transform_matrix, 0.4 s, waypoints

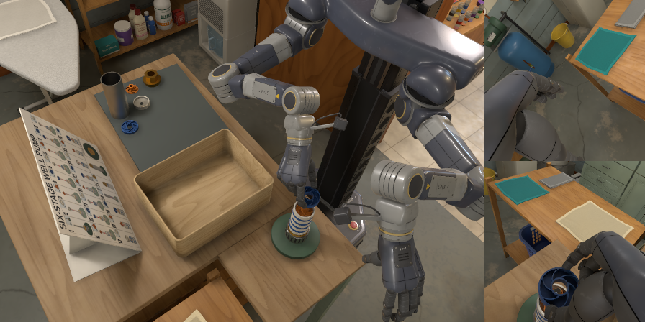R 454 179 242, -14 40 -91, 94 35 1, 33, tips 15 13 124, 15 78 125, 6 45 63, -10 43 56, -22 42 51. L 556 438 331, -1 0 -100, -50 -87 0, 96, tips 15 12 123, 21 -106 124, 4 -106 125, -13 -107 122, -28 -104 102. Base. Camera 965 438 1126, -42 -41 -81, -74 67 5
right matrix: -0.321 0.936 -0.144 0.454 0.848 0.351 0.397 0.179 0.422 0.005 -0.906 0.242; gripper: 0.033; thumb: 0.015 0.013 0.124; index: 0.015 0.078 0.125; middle: 0.006 0.045 0.063; ring: -0.010 0.043 0.056; little: -0.022 0.042 0.051
left matrix: 0.868 -0.497 -0.007 0.556 -0.497 -0.868 -0.001 0.438 -0.005 0.004 -1.000 0.331; gripper: 0.096; thumb: 0.015 0.012 0.123; index: 0.021 -0.106 0.124; middle: 0.004 -0.106 0.125; ring: -0.013 -0.107 0.122; little: -0.028 -0.104 0.102
base: 0.000 0.000 0.000

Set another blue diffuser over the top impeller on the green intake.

right matrix: -0.321 0.936 -0.144 0.454 0.848 0.352 0.397 0.180 0.423 0.005 -0.906 0.231; gripper: 0.018; thumb: 0.016 0.026 0.123; index: 0.016 0.066 0.124; ring: -0.010 0.043 0.055; little: -0.021 0.041 0.051
left matrix: 0.868 -0.497 -0.007 0.556 -0.497 -0.868 0.000 0.438 -0.006 0.003 -1.000 0.331
